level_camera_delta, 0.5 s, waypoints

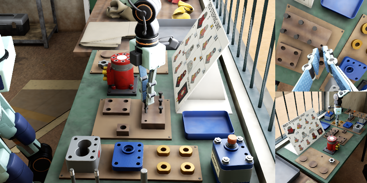R 17 586 896, 0 100 1, 59 1 -81, 12. Base. Camera 1527, -1 53 85, 100 2 0

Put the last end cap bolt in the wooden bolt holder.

R499530501500500500495 B500500500
